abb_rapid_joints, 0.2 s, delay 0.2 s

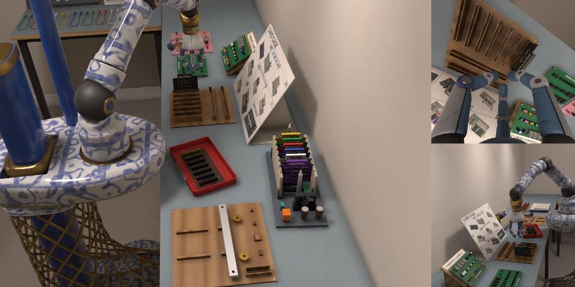R joints -54 47 9 76 -8 59 -25, 341 479 143, -1 -2 -100, 1 100 -2, 19, tips 0 -18 146, 15 9 146, -15 9 147. Torso joints 577. Base. Camera 320 -1063 1003, 5 78 -63, 100 -9 -3
MoveAbsJ [-53.9,46.6,9.2,76.1,-7.7,59.1,-25.0], vmax, fine, tool0;
g_MoveTo 19.1;
Set_thumb [0.0,-17.6,146.3];
Set_index [14.7,8.9,146.1];
Set_middle [-15.4,9.0,146.9];
Set_torso [576.6];
Set_base [0.0,0.0,0.0];

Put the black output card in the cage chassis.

MoveAbsJ [-58.1,51.7,9.4,69.6,-8.3,59.4,-21.9], vmax, fine, tool0;
g_MoveTo 19.2;
Set_thumb [0.0,-17.1,146.3];
Set_index [14.7,9.0,146.1];
Set_middle [-15.3,8.8,146.9];
